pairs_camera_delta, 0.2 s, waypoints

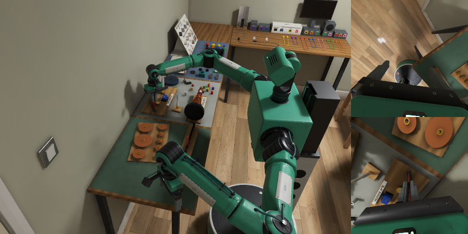R -141 -112 1754, -1 78 62, -88 29 -38, 7. L -20 285 982, -1 78 62, -46 -55 69, 110. Base. Camera 1116, 1 -78 -62

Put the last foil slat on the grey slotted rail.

R: position x=+9 y=-3 z=-19 rotation rx=+0.0 ry=+1.4 rz=+1.0 grip=+1 | L: position x=+0 y=+0 z=+0 | base forward=+0 left=+0 turn_left=+0.0
